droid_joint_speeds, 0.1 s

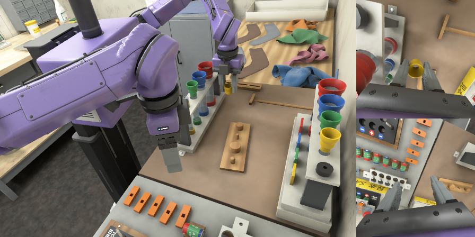R joints 152 69 48 116 -24 -121 60, 411 -314 234, 0 0 -100, -38 93 0, 67. L joints 120 38 63 112 -45 -89 -6, 448 116 110, 1 0 -100, 99 -13 1, 32. Torso joints 721. Base. Camera 579 -599 583, -35 70 -63, 93 32 -16

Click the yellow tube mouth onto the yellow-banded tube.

[0.00, 0.00, 0.00, 0.00, 0.00, 0.00, 0.00, 0.29, 0.48, -0.19, 0.13, -0.13, 0.70, -0.35, 0.14, 0.81, 0.000, 0.000, 0.000, 0.00]
